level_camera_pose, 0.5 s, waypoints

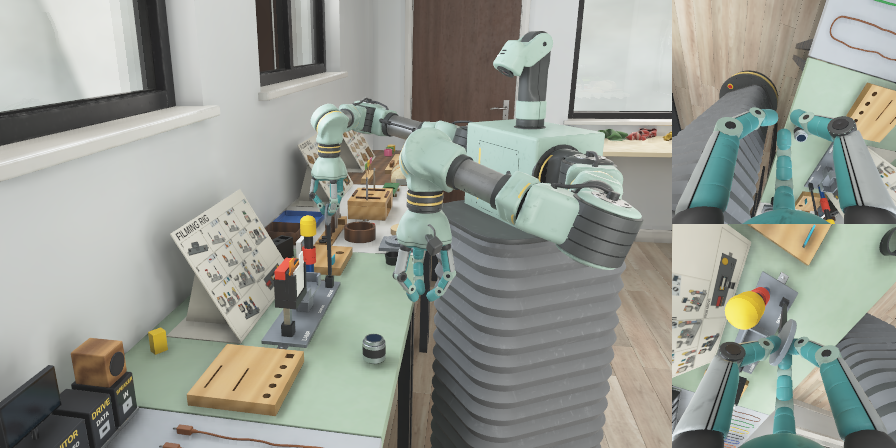R -27 434 1504, -2 100 0, 97 2 -24, 1, tips 0 -12 146, 5 4 145, -6 4 145. L 140 416 922, -1 100 0, -85 0 -53, 18, tips 0 17 146, 15 -8 146, -15 -8 146. Base. Camera 670, -1 30 95, 100 2 0
R493609626498600500597502476001t500500500i500500500m500500500 L535604481499600500415500447018t500500500i500500500m500500500 B500500500

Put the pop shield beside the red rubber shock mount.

R493610627498600500597502476014t500520489i479486482m522487483
